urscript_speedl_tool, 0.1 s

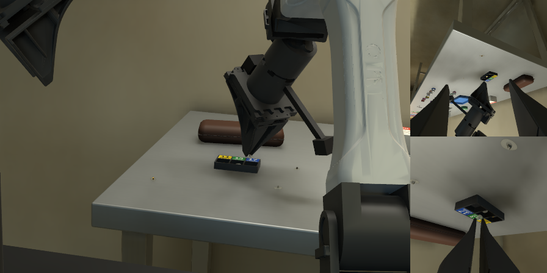R 83 296 1001, -36 78 52, -82 0 -58, 6. L -209 167 873, 57 79 22, -41 4 91, 75. Camera 332, 1 27 96, 100 -5 0

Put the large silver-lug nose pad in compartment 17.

speedl(in_tool([0.008, -0.002, 0.007, 0.00, 0.00, 0.00]), a=5) # right
rq_move(243) # right
speedl(in_tool([0.000, 0.000, 0.000, 0.00, 0.00, 0.00]), a=5) # left
rq_move(0) # left
